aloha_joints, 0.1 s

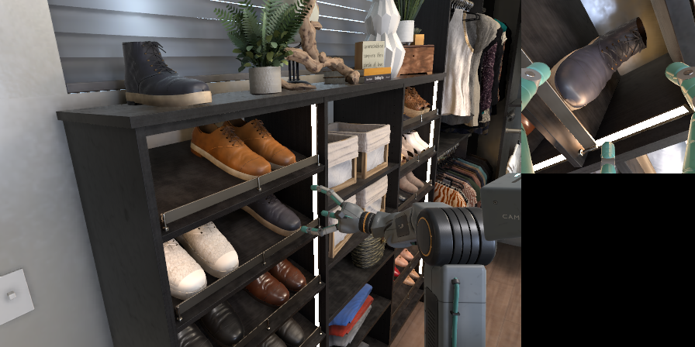R joints 54 5 116 88 75 -88, 520 -270 1206, 100 8 2, 5 -85 52, 130, tips 0 -73 147, 63 36 147, -63 36 147. Torso joints 379. Camera -17 547 1619, 65 -70 -28, -74 -67 -6
[0.942, 0.086, 2.029, 1.530, 1.316, -1.543, 0.91, 0.000, -0.073, 0.147, 0.063, 0.036, 0.147, -0.063, 0.036, 0.147, 0.379]

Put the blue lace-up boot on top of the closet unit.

[0.847, 0.148, 1.954, 1.607, 1.230, -1.528, 0.92, 0.000, -0.073, 0.147, 0.063, 0.036, 0.147, -0.063, 0.036, 0.147, 0.379]
